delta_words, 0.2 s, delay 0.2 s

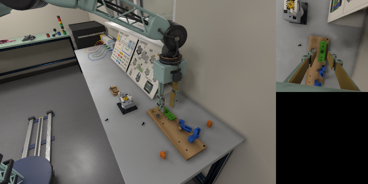R 110 473 531, -1 100 0, 89 1 45, 52. Base. Camera 557, -5 58 81, 100 8 0

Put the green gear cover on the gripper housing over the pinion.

R down 3 away 1 tipright 1 B500500500
